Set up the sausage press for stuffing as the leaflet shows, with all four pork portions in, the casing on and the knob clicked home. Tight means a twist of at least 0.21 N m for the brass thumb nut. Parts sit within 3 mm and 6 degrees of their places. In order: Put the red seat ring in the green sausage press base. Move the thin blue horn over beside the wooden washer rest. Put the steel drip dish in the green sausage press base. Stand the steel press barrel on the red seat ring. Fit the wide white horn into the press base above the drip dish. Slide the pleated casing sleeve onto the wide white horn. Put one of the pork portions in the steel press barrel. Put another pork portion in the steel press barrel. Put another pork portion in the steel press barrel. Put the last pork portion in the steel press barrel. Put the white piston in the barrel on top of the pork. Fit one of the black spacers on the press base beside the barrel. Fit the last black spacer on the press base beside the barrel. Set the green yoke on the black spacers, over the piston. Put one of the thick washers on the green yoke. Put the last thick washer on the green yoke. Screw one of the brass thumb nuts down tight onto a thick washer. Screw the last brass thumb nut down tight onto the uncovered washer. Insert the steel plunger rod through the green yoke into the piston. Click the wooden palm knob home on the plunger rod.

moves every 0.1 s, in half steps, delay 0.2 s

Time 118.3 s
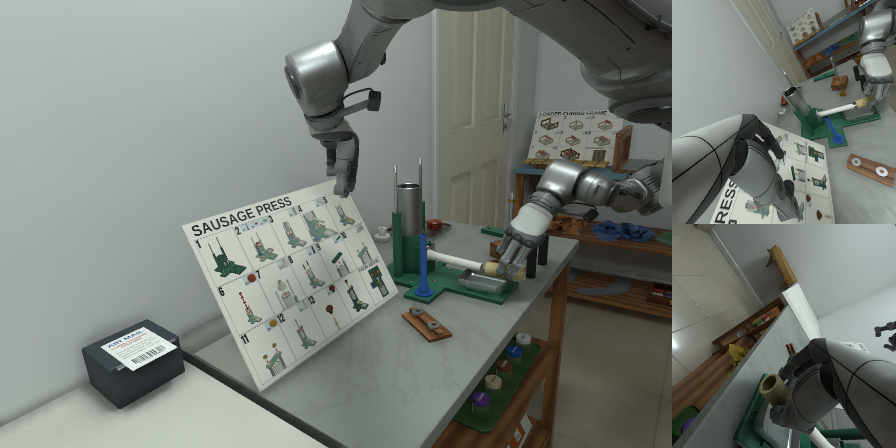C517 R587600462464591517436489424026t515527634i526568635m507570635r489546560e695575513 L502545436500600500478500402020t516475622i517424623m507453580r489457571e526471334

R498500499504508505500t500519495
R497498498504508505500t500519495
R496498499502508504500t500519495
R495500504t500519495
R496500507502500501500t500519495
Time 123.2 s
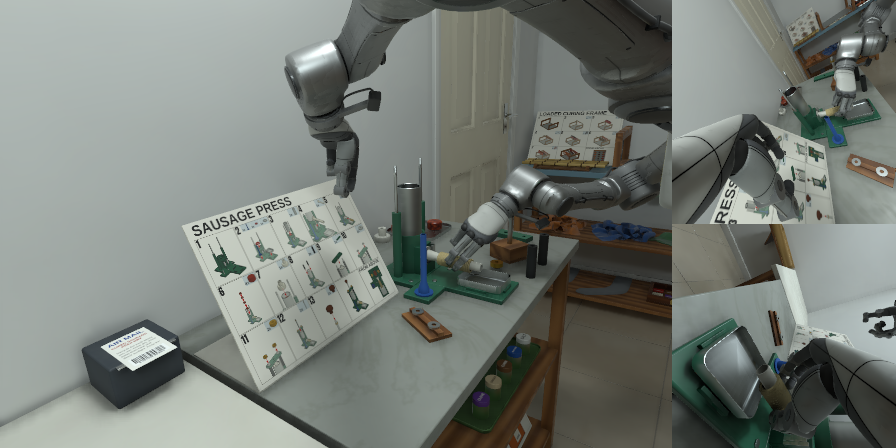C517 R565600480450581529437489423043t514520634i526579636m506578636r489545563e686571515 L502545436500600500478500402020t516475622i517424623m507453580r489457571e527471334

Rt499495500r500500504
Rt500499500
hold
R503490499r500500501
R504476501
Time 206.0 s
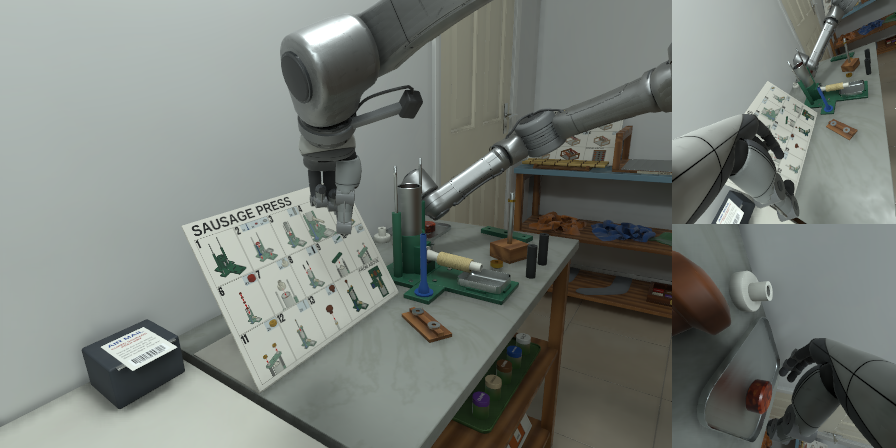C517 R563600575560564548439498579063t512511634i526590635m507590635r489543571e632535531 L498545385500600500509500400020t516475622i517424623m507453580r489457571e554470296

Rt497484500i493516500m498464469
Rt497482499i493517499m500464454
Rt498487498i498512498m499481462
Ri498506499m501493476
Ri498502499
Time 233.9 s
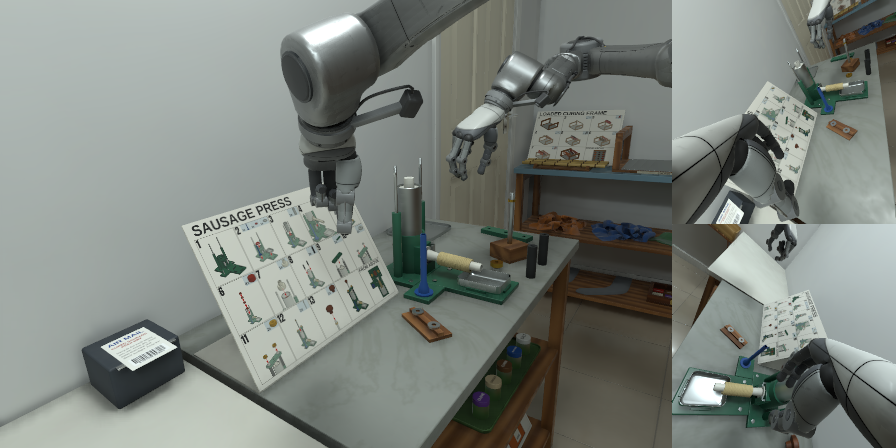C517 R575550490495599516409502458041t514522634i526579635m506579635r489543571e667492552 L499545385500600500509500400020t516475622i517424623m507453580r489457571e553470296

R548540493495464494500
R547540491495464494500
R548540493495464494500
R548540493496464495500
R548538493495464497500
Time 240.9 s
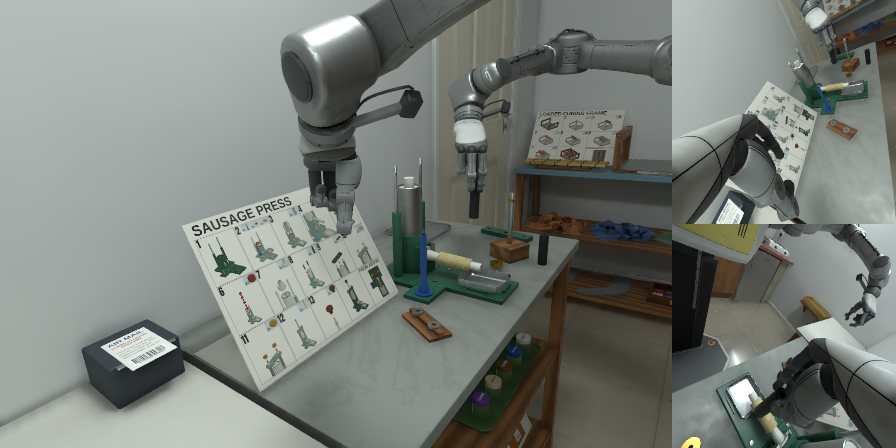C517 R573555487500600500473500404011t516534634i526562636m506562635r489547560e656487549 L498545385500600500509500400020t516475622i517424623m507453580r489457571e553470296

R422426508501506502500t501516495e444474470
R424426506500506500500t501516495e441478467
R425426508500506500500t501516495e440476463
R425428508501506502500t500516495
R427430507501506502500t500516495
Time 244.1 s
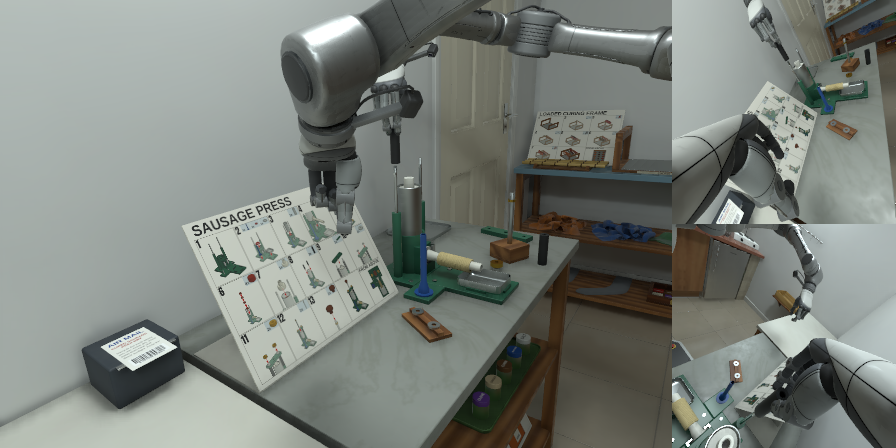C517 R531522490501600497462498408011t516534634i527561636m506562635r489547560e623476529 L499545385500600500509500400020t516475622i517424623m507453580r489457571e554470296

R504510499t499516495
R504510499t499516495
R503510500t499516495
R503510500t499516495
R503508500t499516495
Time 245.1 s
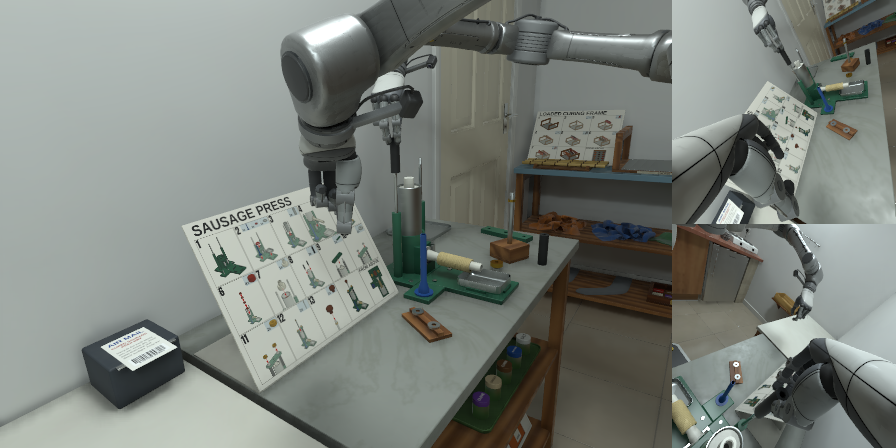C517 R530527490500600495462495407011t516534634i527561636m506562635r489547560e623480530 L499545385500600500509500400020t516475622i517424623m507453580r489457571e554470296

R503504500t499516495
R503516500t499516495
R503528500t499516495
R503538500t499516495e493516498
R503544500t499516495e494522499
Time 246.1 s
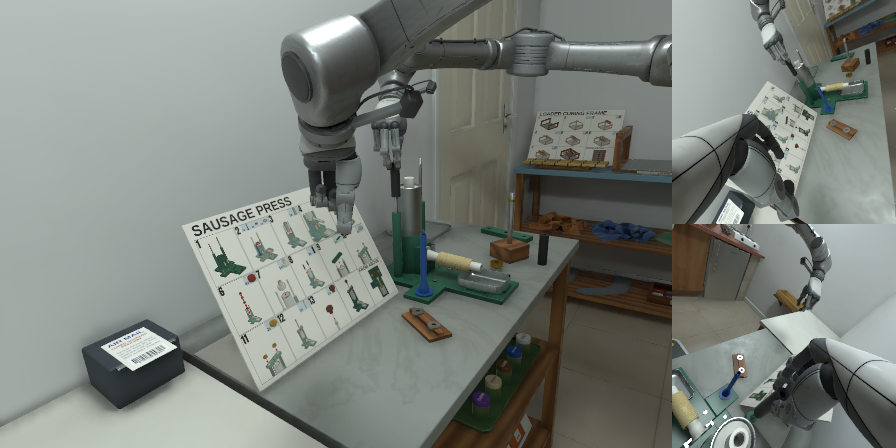C517 R530543490501600495462495407011t516534634i526561635m506562635r489547560e622487531 L499545385500600500509500400020t516475622i517424623m507453580r489457571e554470296

R503528500t498516495
R503514500t498516495
R504506499t498516495
Rt498516495m501494498
R503498500t498516495
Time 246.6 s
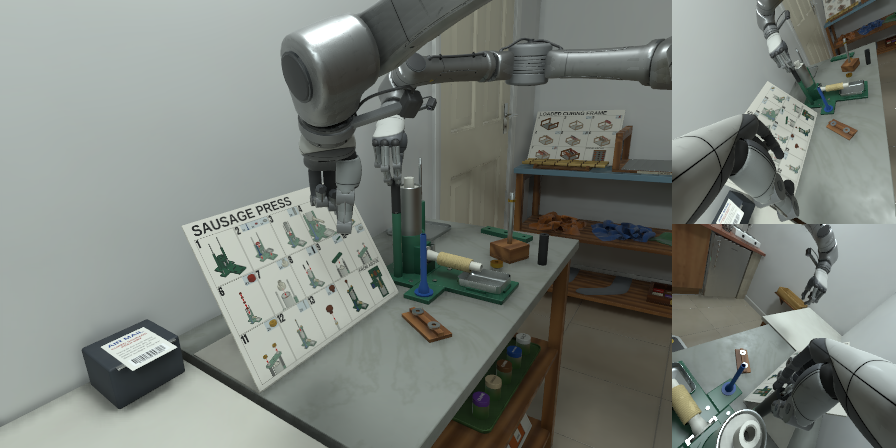C517 R530551490500600495462495407011t516534634i526561635m506562635r489547560e622492531 L499545385500600500509500400020t516475622i517424623m507453580r489457571e554470296

Rt498516495
Rt498516495
Rt499508498i499495498m500497499
R504494499t500501500i499500500m499500500
R503492500t500499500i500501500m500501500
R503492500
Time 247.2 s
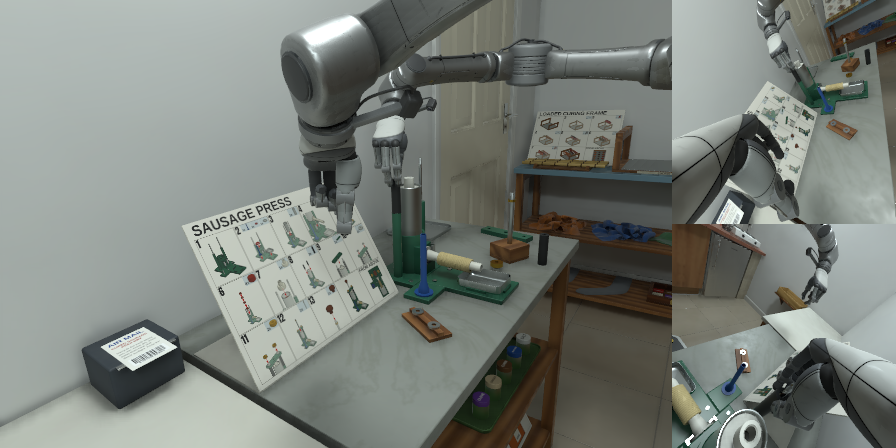C517 R530551490500600495462495407012t516533634i526562635m507562636r489547560e622492531 L499545385500600500509500400020t516475622i517424623m507453580r489457571e554470296

R504486502t500499500i500501500m500501500
R504474502m500501500
R506460501t499496500i500505500m500505500e499478496
R508450501t499492500i500512499m500513499r500498505e499470496
R522450498t498490500i499515499m500515499
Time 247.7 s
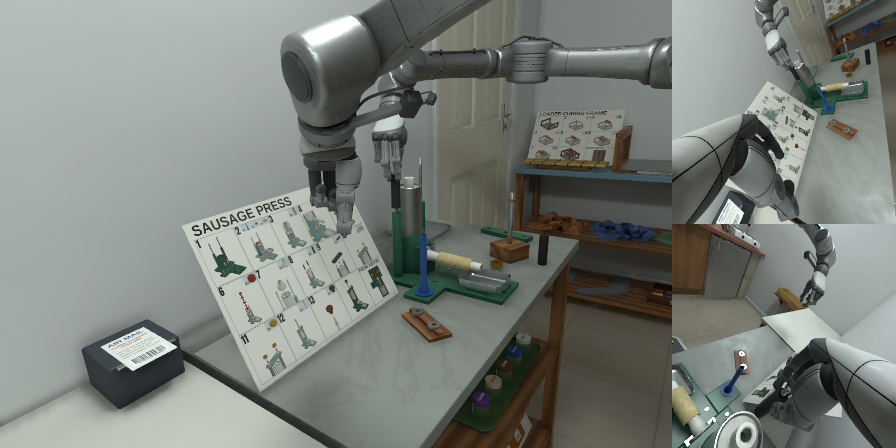C517 R530547490500600495462495407017t515531634i526564636m507564636r489547560e622491531 L498545385500600500509500400020t516475622i517424623m507453580r489457571e554470296

R543462490500498500500t499492500r500499506
R565474485500496500500m500505500r500499506
R584488478500494500500t500499500i500501500m500501500r500499505e553478532
R597496475502494499500t500501500r500498504
R602502474502494499500r500499502
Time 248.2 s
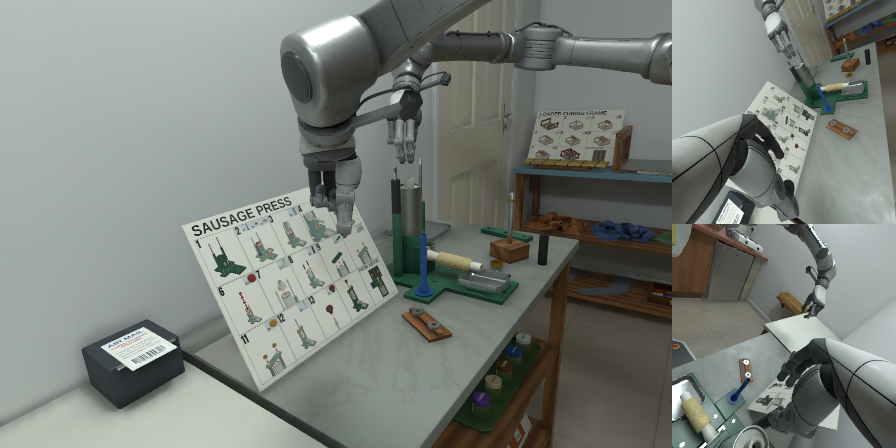C517 R540537488500600496464496407043t514521634i525580635m507580635r489545568e629483535 L498545385500600500509500400020t516475622i517424623m507453580r489457571e554470296

R602508478500494500500
R605516484500494500500t500501500e569494530
R602526494499494498500e569498527
R599534504500494497500
R594544513500492497500
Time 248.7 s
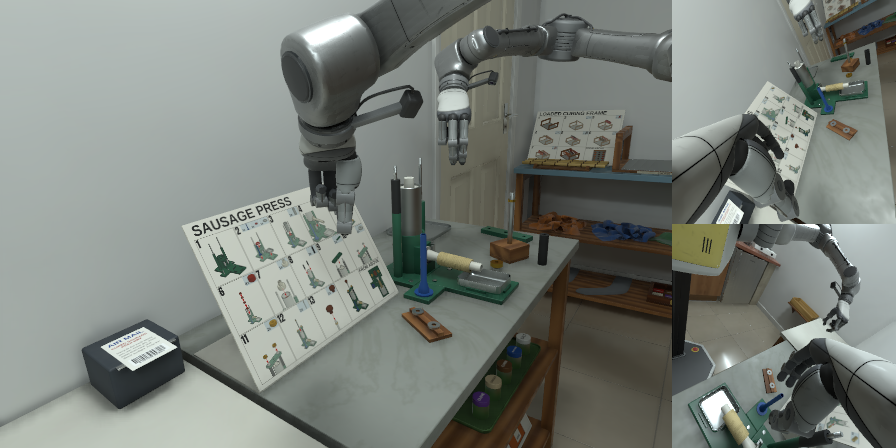C517 R567540483499600497469497405041t514522634i526579635m507580635r489543571e649479545 L499545385500600500509500400020t516475622i517424623m507453580r489457571e554470296

R589552519500492500500
R584558526500494500500e565526518
R582560530502494499500e561522513
R577560531502494499500e559522510
R577562531502494499500
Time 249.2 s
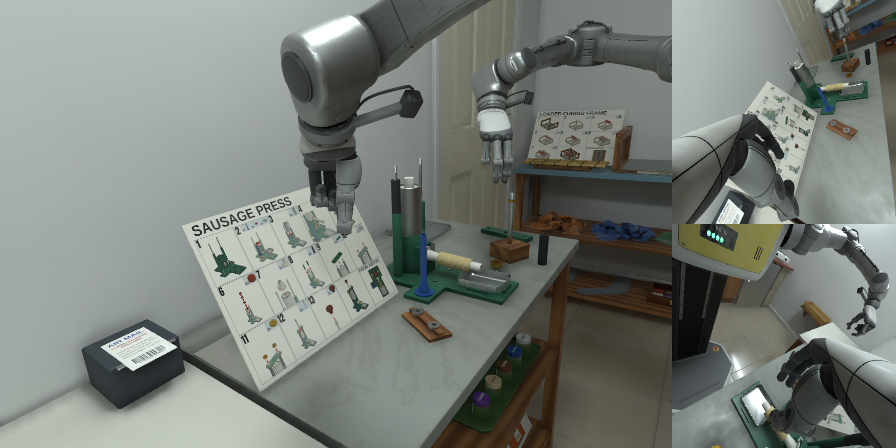C517 R591553487499600498475498403041t514522634i526579635m507580635r489543571e669483551 L499545385500600500509500400020t516475622i517424623m507453580r489457571e553470296

R579562532
R579560532502496499500
R576558529502494499500
R573558529502494499500
R563554525502496499500e543514497
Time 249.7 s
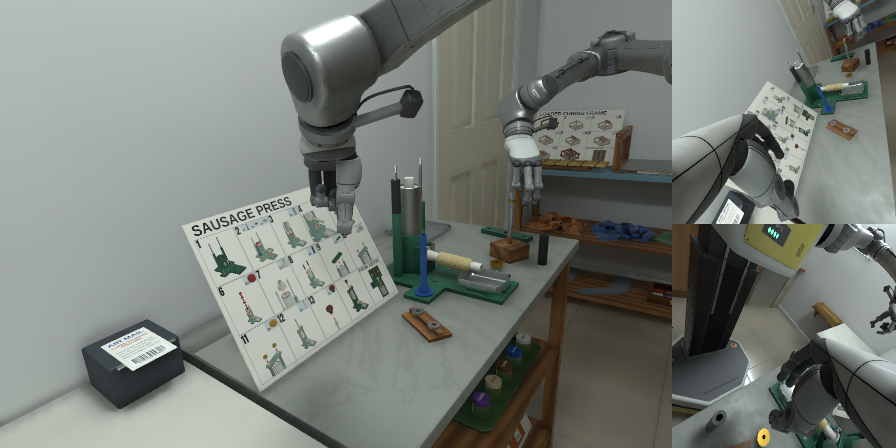C517 R612570496500600499479499402041t514522634i526579635m507580635r489543571e687489553 L499544385500600500509500400020t516475622i517424623m507453580r489457571e553470296

R548550519503496500500e526512497
R530546509
R516538505500498500500
R507528502
R504518502
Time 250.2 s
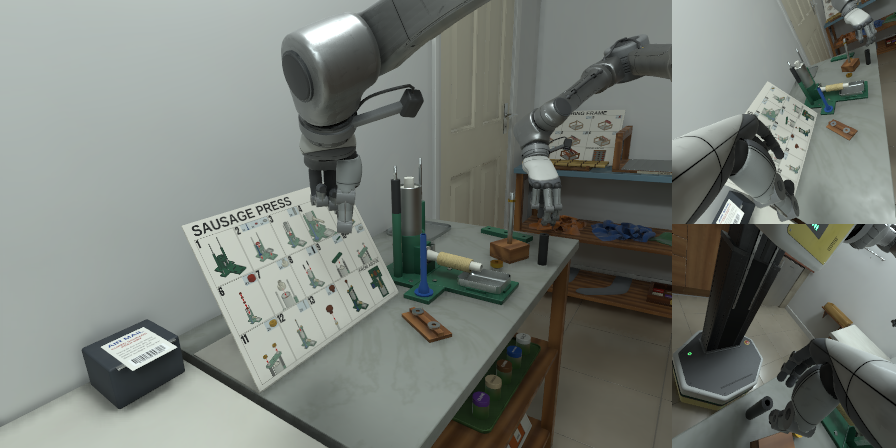C517 R624584501500600500483500402041t514522634i526579635m507580635r489543571e698493553 L499544385500600500509500400020t516475622i517424623m507453580r489457571e553470296

R503510500
R502504499
R502502499
hold
hold
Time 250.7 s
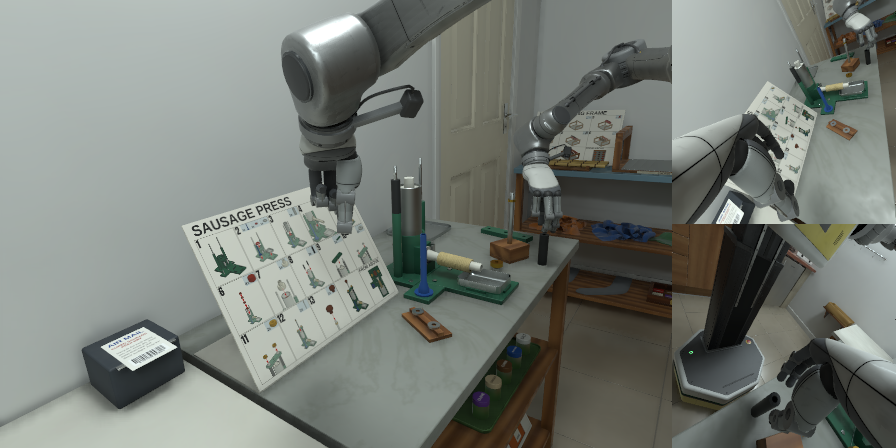C517 R625588501500600500483500401041t514522634i526579635m507580635r489543571e698496553 L499545385500600500509500400020t516475622i517424623m507453580r489457571e553470296

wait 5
R502512499
R502524499
R502530499
R502530499
R502522499
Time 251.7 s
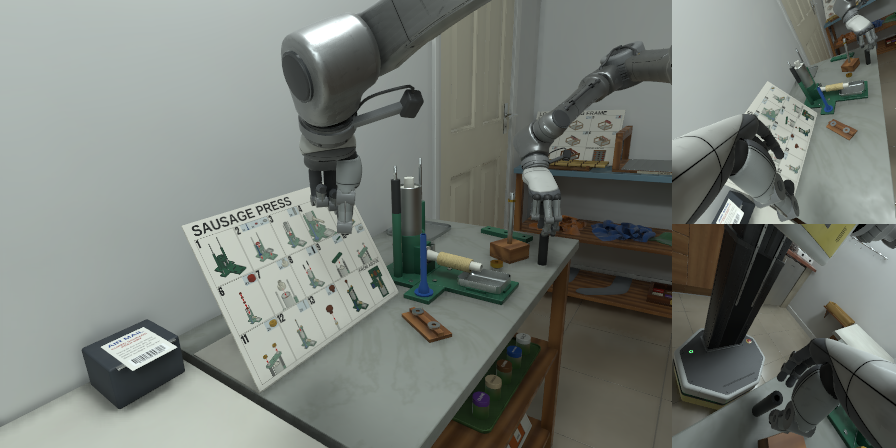C517 R625591501500600500483500401041t514522634i526579635m507580635r489543571e697498553 L499545385500600500509500400020t516475622i517424623m507453580r489457571e553470296

R502514499
R503506500
hold
hold
hold
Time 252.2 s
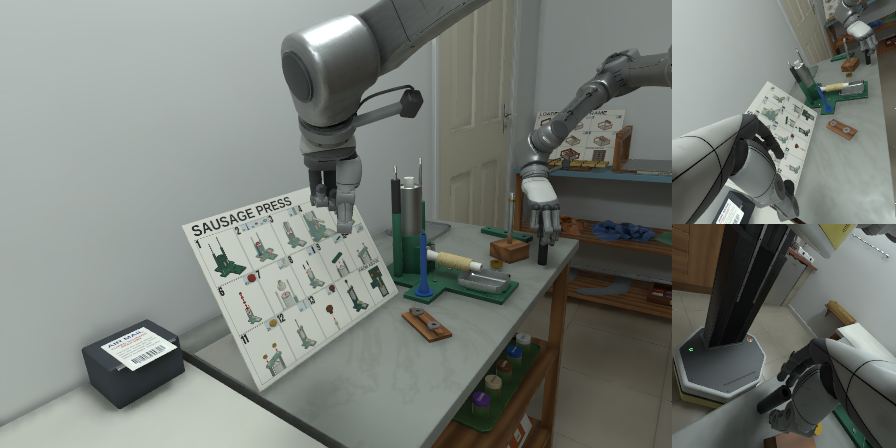C517 R624597501500600500483500401041t514522634i526579635m507580635r489543571e696502553 L499545385500600500509500400020t516475622i517424623m507453580r489457571e553470296

Rt500503500i500498500m500497500
Rt501504500i500496500m500495500
Rt501504500
Rt501504500i500496500m500495500
Rt501504500i500496500m500495500
hold
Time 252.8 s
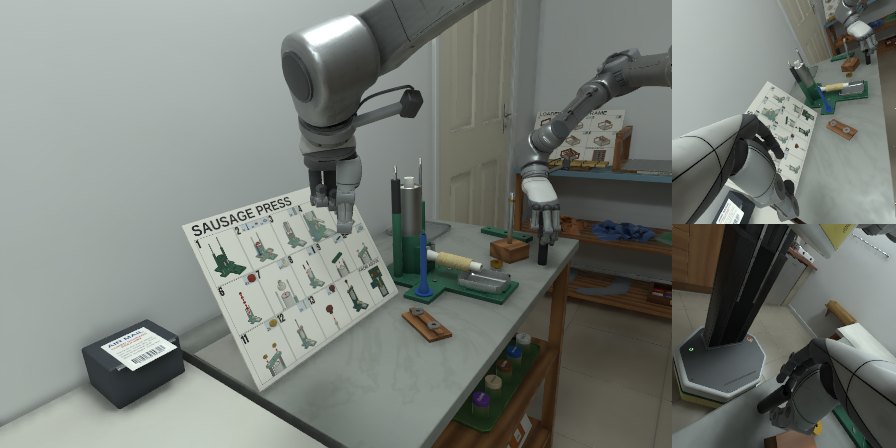C517 R625596501500600500483500401033t515526634i526576635m507575635r489543571e696502553 L499545385500600500509500400020t516475622i517424623m507453580r489457571e553470296

Rt501503500i500496500m500495500
Rt501503500i500496500m500495500
Rt501503500
Rt501504500i500496500m500495500
Ri500496500m500495500
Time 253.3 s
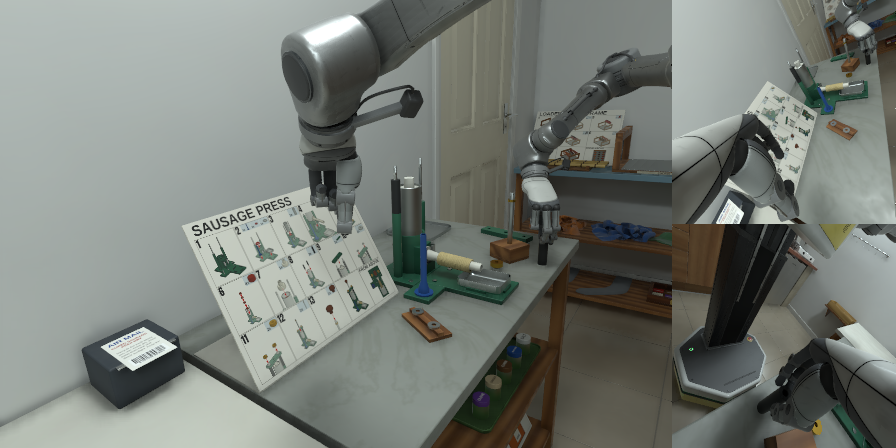C517 R625596501500600500483500401022t515531634i526570635m507568635r489543571e696502553 L499545385500600500509500400020t516475622i517424623m507453580r489457571e553470296

Rt501504500m500495500
Rt500499500i500496500m500501500
Ri500496500
Ri500498500
Rt501508498m500495498r500500499
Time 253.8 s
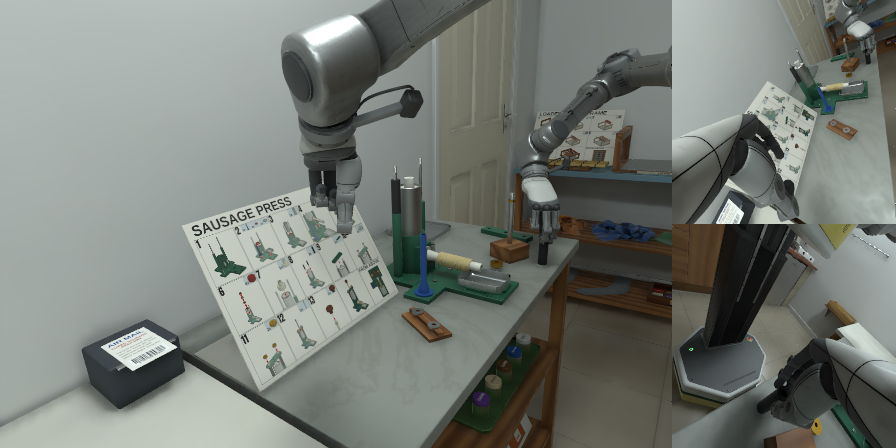C517 R625596501500600500483500401016t516532634i526565635m507565636r489543571e696502553 L499545385500600500509500400020t516475622i517424623m507453580r489457571e553470296

Rt501513497i499499499m500493498r500500497
Rt501510498
R502490499t501509498i499497499r500500497
R502474499t501510497i499495498m499493497r500500497
R498458501500502500500t501511497m499492497r500500497e502472499
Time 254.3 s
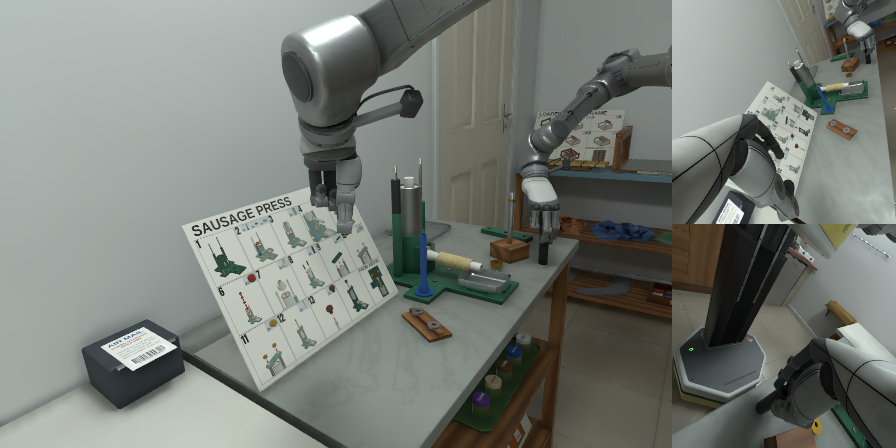C517 R625596501500600500483500401014t516535634i525565635m507565636r489543568e696502553 L499545385500600500509500400020t516475622i517424623m507453580r489457571e553470296

R493448501t501512497i499495498r500500497e502468499
R484436502500504500500t501512497r500501497e499466498
R474424503500506500500t501513496i499494498r500501497e493462498
R464416506500508500500t501513496i499493498r500501497
R457410506499510498500t501515496i499492498m500493497r500501498
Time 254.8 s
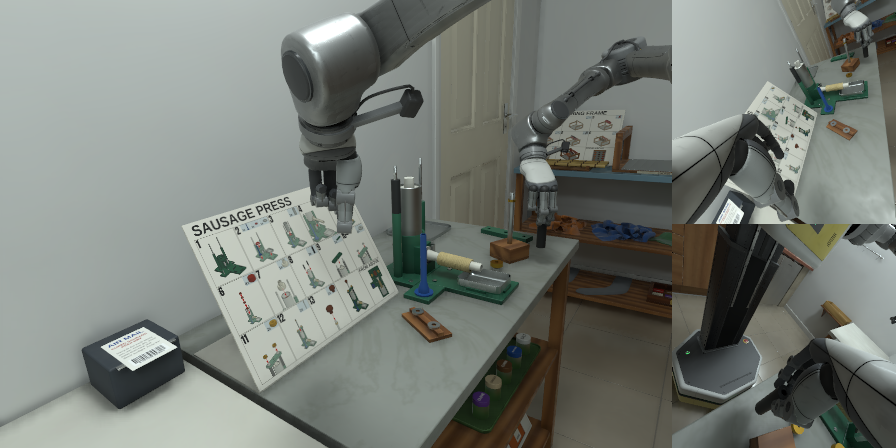C517 R622583502500600500481500402012t516535634i526565635m506563635r489544564e697495553 L499544385500600500509500400020t516475622i517424623m507453580r489457571e553470296

R452406507499510498500t501515495m500492496r500501498
R452404507500510500500t501515495i498492497r500501499
R451404508500512500500t500515495r500502499e475456494
R451404508500512500500t500515495
R452404507500510500500t500515495
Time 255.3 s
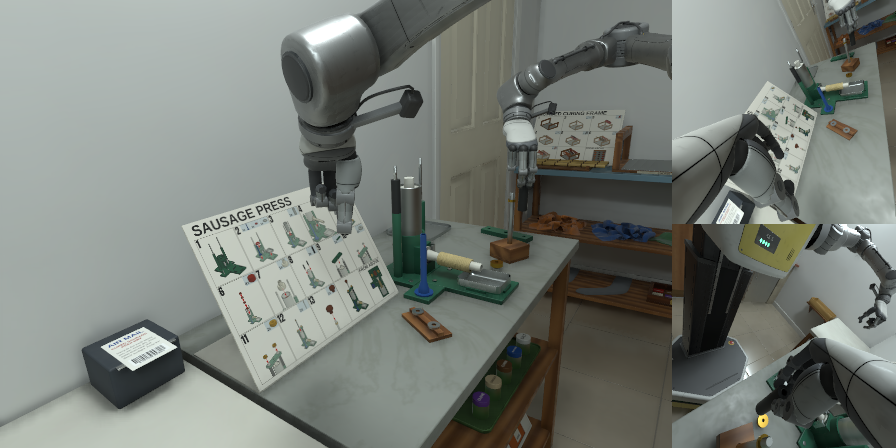C517 R609558503500600500472500404012t516535634i526564635m506563635r489546561e694484552 L499545385500600500509500400020t516475622i517424623m507453580r489457571e553470296

R452404507500510500500t500515495
R451406508500512500500t500515495
R448408508500512500500t500515495e460464491
R439414510500512500500t500515495m500493497e449464489
R426426512500512500500t500515495e437476491
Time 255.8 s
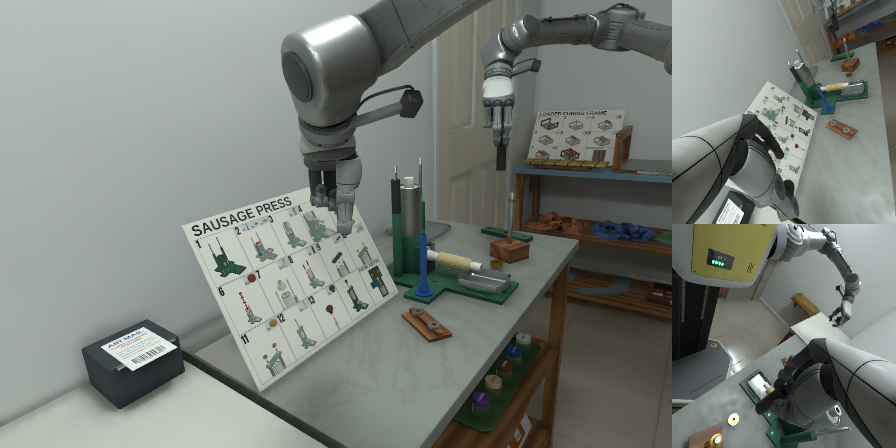C517 R595532506500600500461500408012t516535634i526564635m506563635r489547560e687474550 L499545385500600500509500400020t516475622i517424623m507453580r489457571e553470296

R414444514500512500500t500515495e424488491
R404462514500512500500t500515495e413490487
R400480515501512502500t500515495e411496483
R401492516501512502500t500515495e411504481
R410500515501510502500t500515495e417508478
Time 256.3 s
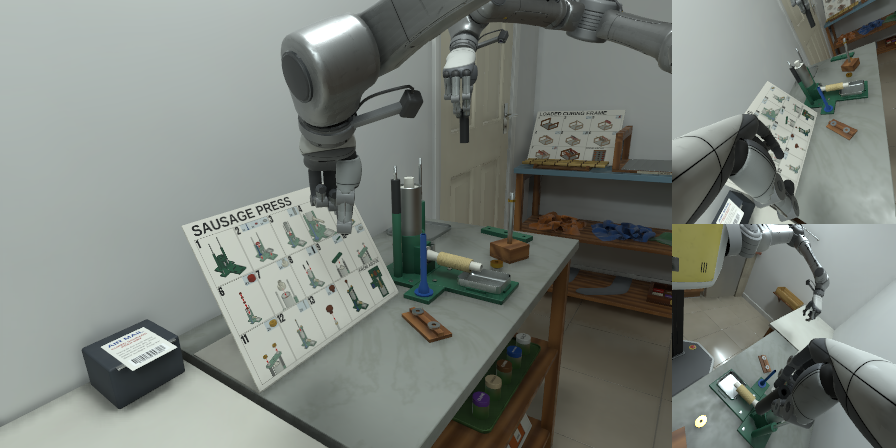C517 R572516509501600500451500413012t516535634i526564635m506563635r489547560e669468547 L498545385500600500509500400020t516475622i517424623m507453580r489457571e553470296

R421506513502508503500t500515495
R445514510502506503500t499515495
R472524507t499515495
R490526503500502503500t499515495
R497520502500502503500t499515495
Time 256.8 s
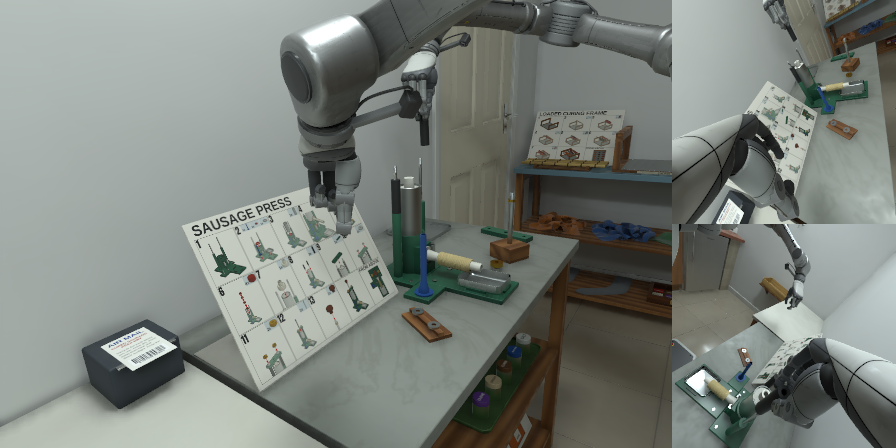C517 R551518512502600500445501416012t516535634i526564635m506563635r489547560e649469542 L498545385500600500509500400020t516475622i517424623m507453580r489457571e554470296

R501512502t499515495
R503506500t499515495
Rt499515495
Rt499515495
R503498500t499515495
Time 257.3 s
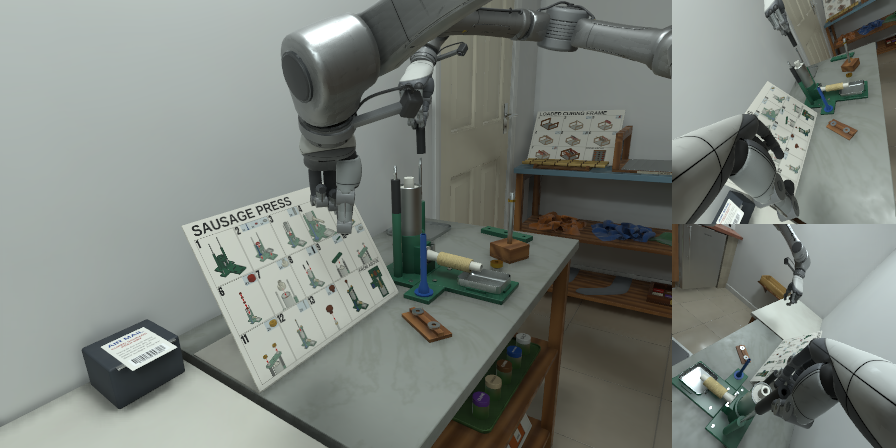C517 R549522513500600500444500417012t516535634i526564635m506563635r489547560e647472542 L499545385500600500509500400020t516475622i517424623m507453580r489457571e554470296

Rt499515495
Rt499515495
Rt499515495
Rt498515495
Rt498515495
Rt498515495
Rt498515495
Rt498515495
Rt498515495
Rt498515495
Rt498515495
Rt498515495
R504502502500500503500t498515495
R504506502498500504500t498515495
R504508502498500504500t498515495
R504508502t498515495
R503508500t497515495
R503508498t497515495
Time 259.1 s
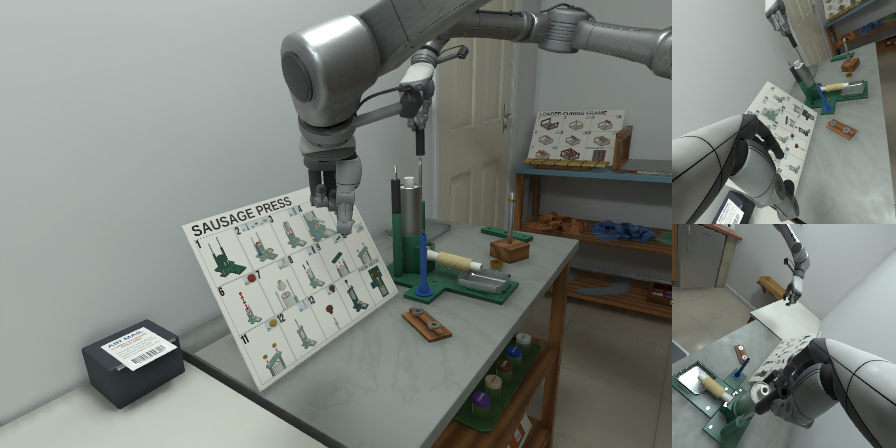C517 R549523513498600499444498417012t516535634i526564635m506563635r489547560e648474543 L499545385500600500509500400020t516475622i517424623m507453580r489457571e554470296

R503508498t497515495
R503508500t497515495
R504508502t497515495e494502499
R504510502t497515495e497504500
R503508500t497515495e494506499
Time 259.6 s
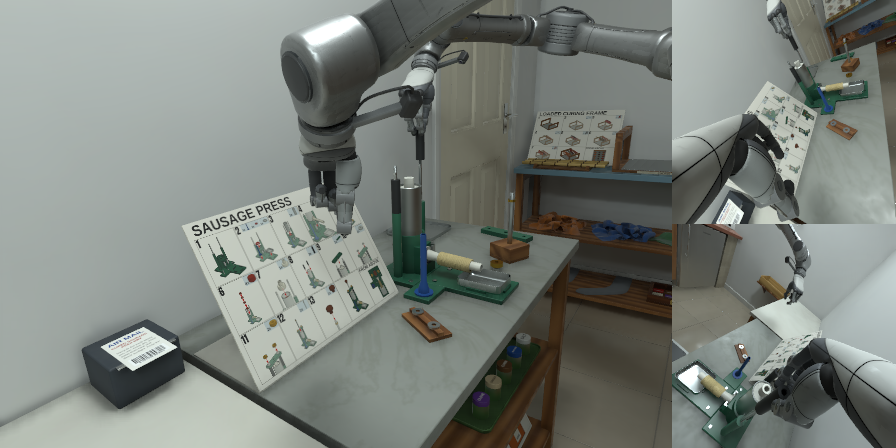C517 R549526513498600499444498417012t516535634i526564635m506563635r489547560e648475544 L499545385500600500509500400020t516475622i517424623m507453580r489457571e554470296

R504508499t497515495e494506499
R504504499t497515495e494504499
Rt497515495e494504499
R503498500t497515495
Rt497515495
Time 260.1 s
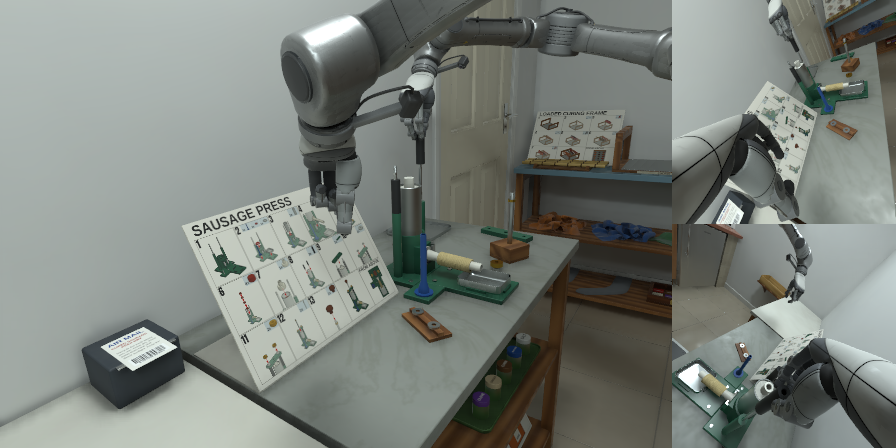C517 R549529513498600499444498417012t516535634i526564635m506563635r489547560e648475544 L499545385500600500509500400020t516475622i517424623m507453580r489457571e554470296

R503500500t496515495
R503510500t496515495
R503522500497500500500t496515495
R503534500t496515495
R503540500t496515495
R503546500t496515495e494522502
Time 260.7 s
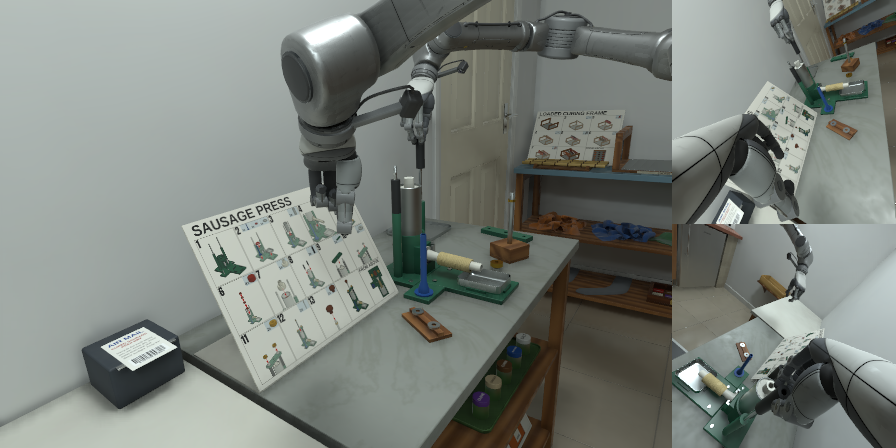C517 R549532513498600498444497417012t516535634i526564635m506563635r489547560e648477544 L499545385500600500509500400020t516475622i517424623m507453580r489457571e554470296

R503548500t496515495e493518501
R504550499t496515495
R504550499t495512496i499494498m500494497
R503542500t495512496
R503534500t495512496
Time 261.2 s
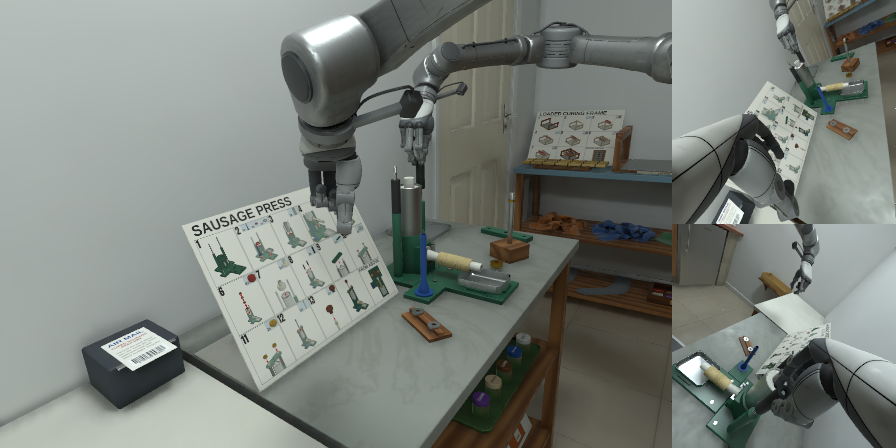C517 R549546513499600498444497417012t516535634i526564635m506563635r489547560e647483545 L499545385500600500509500400020t516475622i517424623m507453580r489457571e554470296

R503522500t495513496
R504512499t495513496
Rt495513496
Rt495512496
Rt495512496
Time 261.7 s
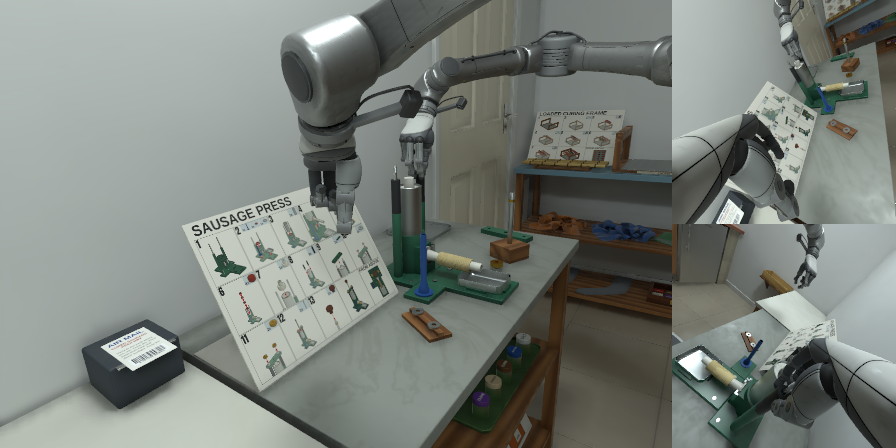C517 R549553513498600498444497417012t516535634i526564635m506563635r489547560e647488546 L499545385500600500509500400020t516475622i517424623m507453580r489457571e554470296

Rt495513496
Rt496509497i499495498m500496498
R503496500t499503499i500498499m500498499
R503494500t500499500i500501500m500501500
R503494500
R503490500i500501500m500501500
R503478500t500499500i500501500m500501500
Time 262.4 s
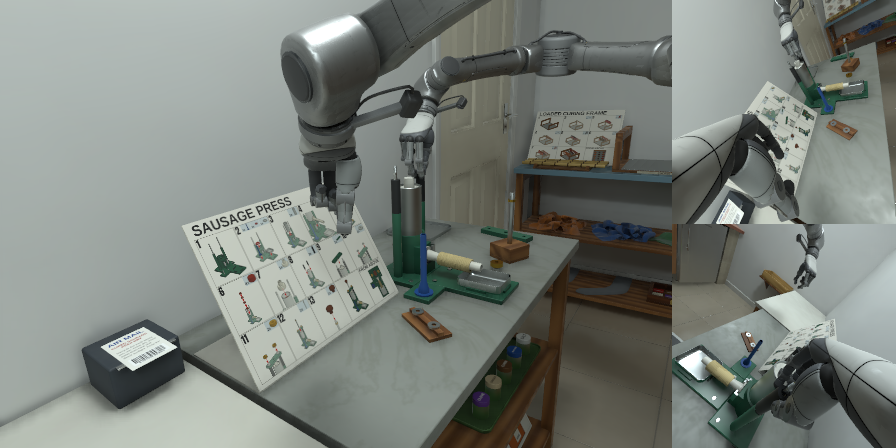C517 R549552513498600498444497417015t516533634i526565635m506564635r489547560e647488546 L499545385500600500509500400020t516475622i517424623m507453580r489457571e554470296

R504466499t500497500i500503500m500503500
R509454498t499493500i499508500m500510500r500498503e502472496
R512446493t498491500i499511500m500513500r500497507
R530454479500504500500t498489500i500512500m500513500r500497507
R549470465500506500500t498489500i500511500m500511500r500498507
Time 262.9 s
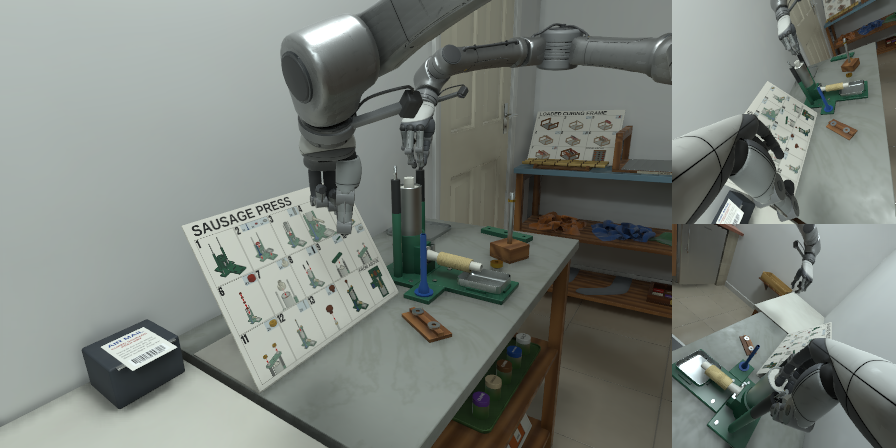C517 R550544513498600498444497417026t515529634i526571635m506570635r489546562e648484545 L498545385500600500509500400020t516475622i517424623m507453580r489457571e554470296

R568490457500506500500t498489500i500511500m500511500
R582506456500508500500t499493500r500500503e563474512
R586528483500508500500e569488514
R582546520499508498500r500500501e572510517
R574560546499510498500e569524517
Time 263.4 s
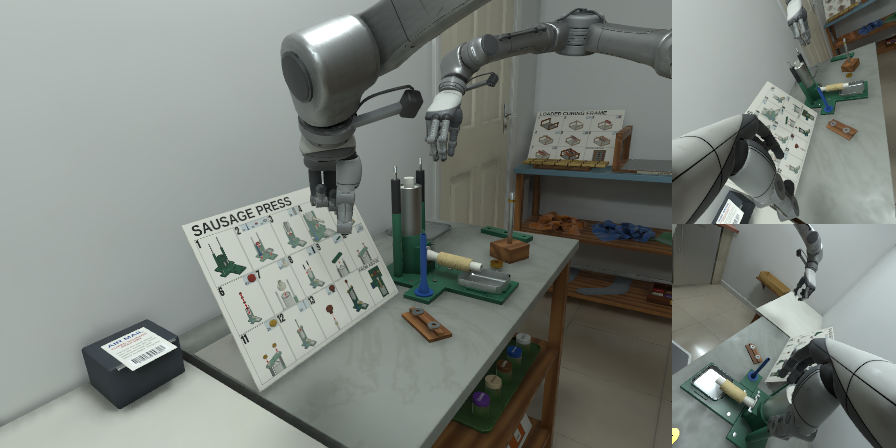C517 R565541503498600499439498421057t513514634i526587635m506588635r489543570e661475548 L499545385500600500509500400020t516475622i517424623m507453580r489457571e554470296

R566564558499508498500e564526514
R562562560500508500500
R562562560502508499500
R562560560502508499500
R562562560500508500500
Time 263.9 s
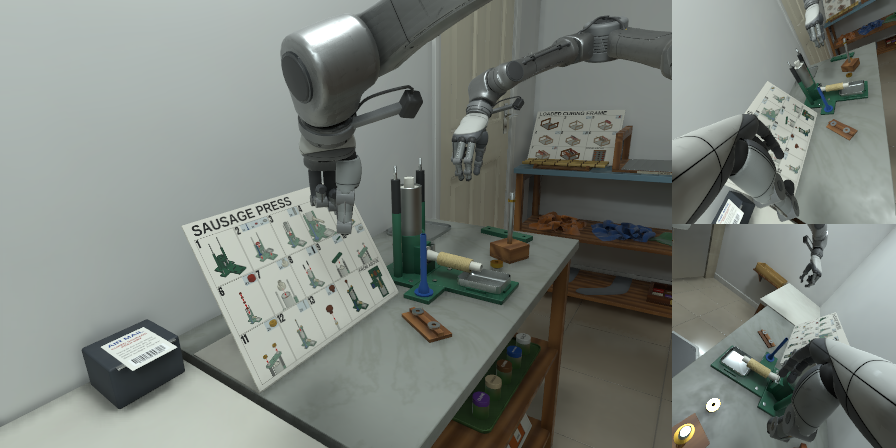C517 R584557517498600499433498426058t512513634i526588635m506588635r489543571e680480552 L498545385500600500509500400020t516475622i517424623m507453580r489457571e553471296

R562562560500508500500e544522501
R561562562502508499500
R561560562502508499500
R562562560502508499500
R562562560502508499500
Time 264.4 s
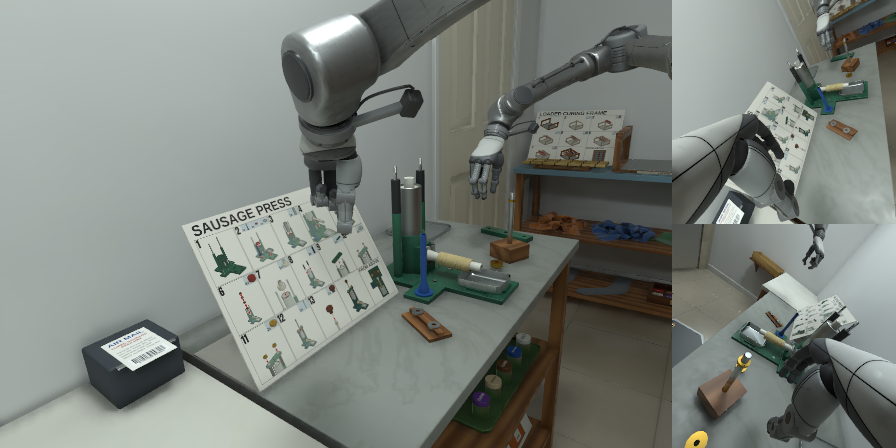C517 R600574533499600499427499431058t512513634i526588635m506588635r489543571e695487552 L499545385500600500509500400020t516475622i517424623m507453580r489457571e553470296

R562560560502508499500
R558558558502508499500e523522497
R555558554500508500500e516518498
R544556544500506500500e512524499
R533550533502504499500
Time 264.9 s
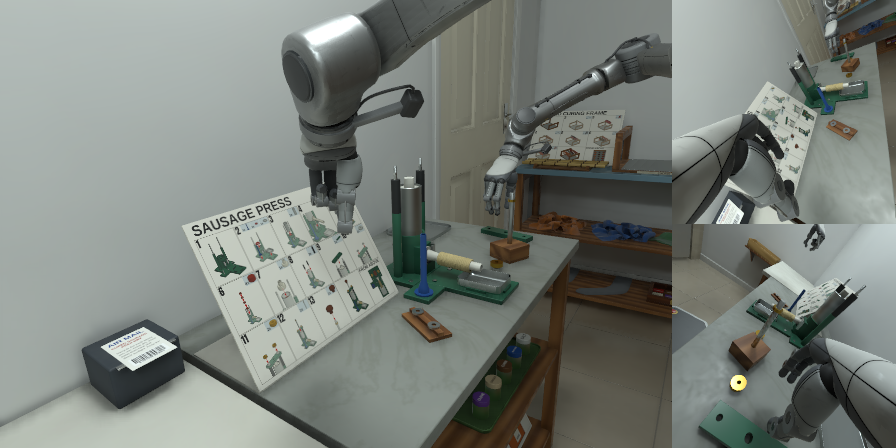C517 R616591550499600500422499437058t512513634i526588635m506588635r489543571e705494551 L499544385500600500509500400020t516475622i517424623m507453580r489457571e553470296

R521544517
R509536505502502499500
R504522502
R503514500
hold
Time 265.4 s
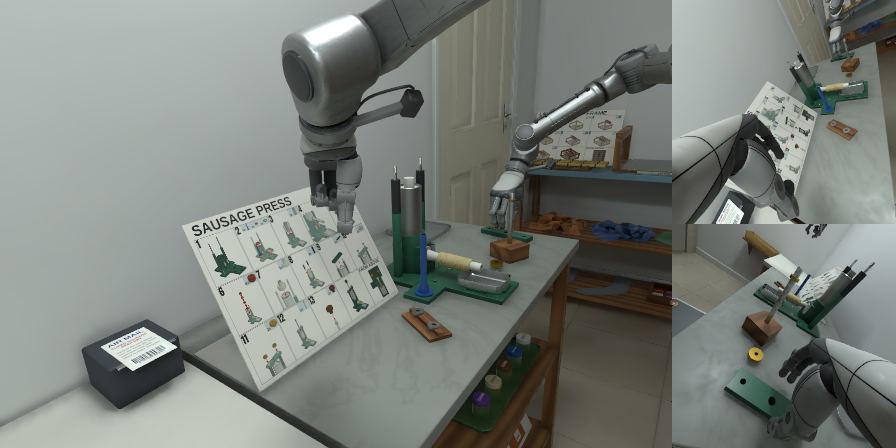C517 R622603556500600500421500439058t512513634i526588635m506588635r489543571e706500551 L499544385500600500509500400020t516475622i517424623m507453580r489457571e553470296

R502502499
hold
R502500499
hold
hold
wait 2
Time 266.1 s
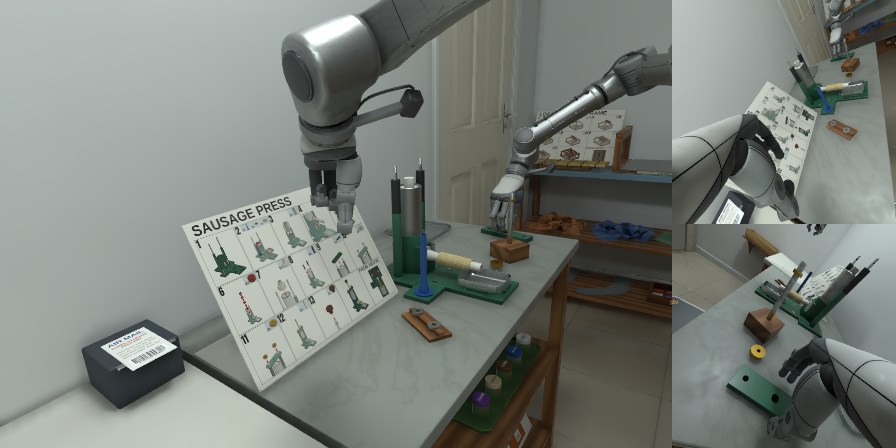C517 R622605556500600500420500439058t512513634i526588635m506588635r489543571e706502552 L499544385500600500509500400020t516475622i517424623m507453580r489457571e553470296

R500498500
R499498498
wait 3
R502514499
R503528500
R503528500
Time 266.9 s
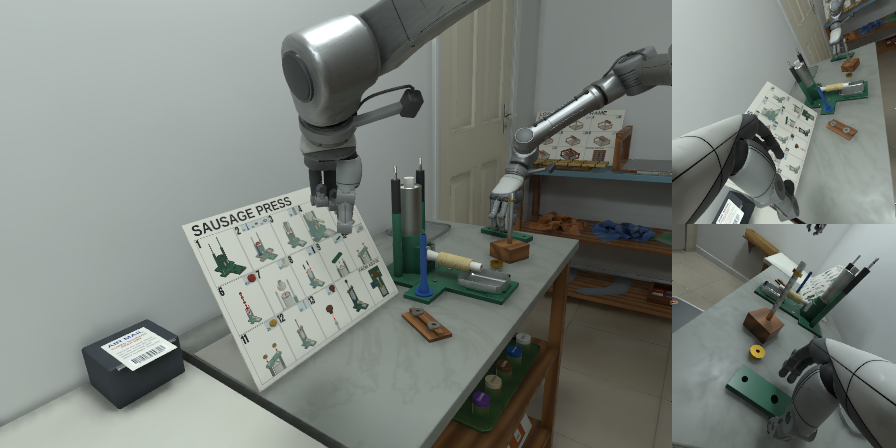C517 R622605556500600500420500439058t512513634i526588635m506588635r489543571e706502552 L499544385500600500509500400020t516475622i517424623m507453580r489457571e553470296

R502520499
hold
hold
R503498498
hold
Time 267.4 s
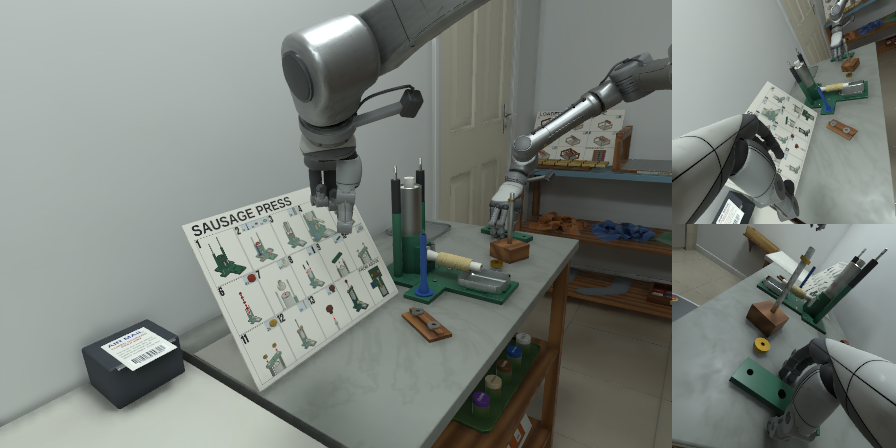C517 R622611556500600500420500439058t512513634i526588635m506588635r489543571e704506552 L499544385500600500509500400020t516475622i517424623m507453580r489457571e553470296

Rt500502500i500498501m500498500
Rt501505500i500495500m500495500
Rt501505500i500495500
Rt501505500i500495500m500495500
Rt501504500i500496500m500495500
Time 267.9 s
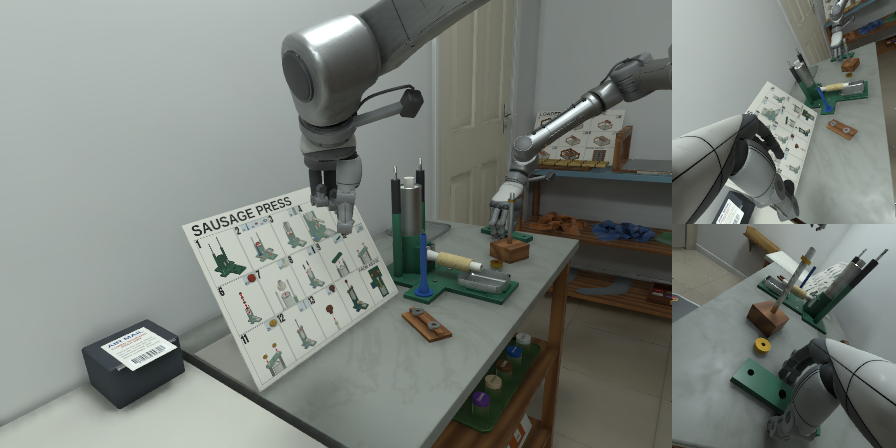C517 R622611556500600500420500439055t513515634i525586635m506586635r489543571e704505552 L499544385500600500509500400020t516475622i517424623m507453580r489457571e553470296

Rt501504500i500496500m500495500
Rt501504500i500495500m500495500
Rt501504500i500496500m500495500
Rt501504500i500496500m500501500
Rt500500501i500501500m500502500
